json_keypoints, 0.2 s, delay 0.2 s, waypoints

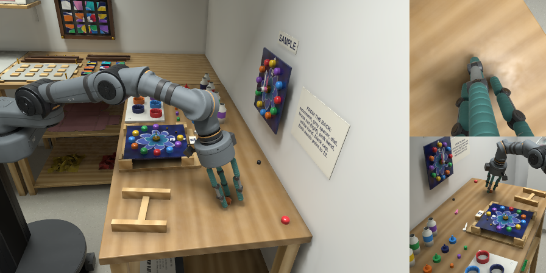R 763 -303 14, 33 -14 -93, 9 -98 18, 43. Camera 551 -884 591, 18 83 -52, 98 -17 6
{"arm": {"points": [724.1, -286.2, 126.4, 760.8, -272.3, 8.8, 766.1, -333.7, 19.8]}}

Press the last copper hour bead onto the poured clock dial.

{"arm": {"points": [723.7, -285.5, 123.2, 760.6, -271.7, 5.6, 765.9, -333.1, 16.8]}}
